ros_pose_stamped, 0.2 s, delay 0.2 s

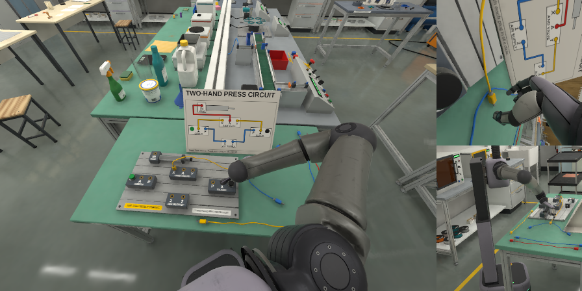R 369 -320 46, -24 -42 -88, 86 -50 0, 27, tips 13 12 104, 13 66 106, 6 37 62, -9 34 55. Base. Camera 118 -35 669, 56 -27 -79, -44 -90 0
pose: {position: {x: 0.3685, y: -0.3199, z: 0.0456}, orientation: {x: 0.839, y: 0.483, z: -0.216, w: 0.126}}
gripper: {position: 0.0267}
thumb: {thumb_x: 0.0127, thumb_y: 0.0123, thumb_z: 0.1044}
index: {index_x: 0.0128, index_y: 0.0662, index_z: 0.1057}
middle: {middle_x: 0.0055, middle_y: 0.0369, middle_z: 0.0621}
ring: {ring_x: -0.0086, ring_y: 0.0340, ring_z: 0.0551}
base: {forward: 0.0000, left: 0.0000, turn_left: 0.000}

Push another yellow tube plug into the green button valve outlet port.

pose: {position: {x: 0.3758, y: -0.3196, z: 0.0153}, orientation: {x: 0.845, y: 0.482, z: -0.202, w: 0.115}}
gripper: {position: 0.0153}
thumb: {thumb_x: 0.0127, thumb_y: 0.0197, thumb_z: 0.1044}
index: {index_x: 0.0128, index_y: 0.0565, index_z: 0.1057}
middle: {middle_x: 0.0055, middle_y: 0.0366, middle_z: 0.0619}
ring: {ring_x: -0.0086, ring_y: 0.0339, ring_z: 0.0550}
base: {forward: -0.0001, left: 0.0002, turn_left: 0.000}
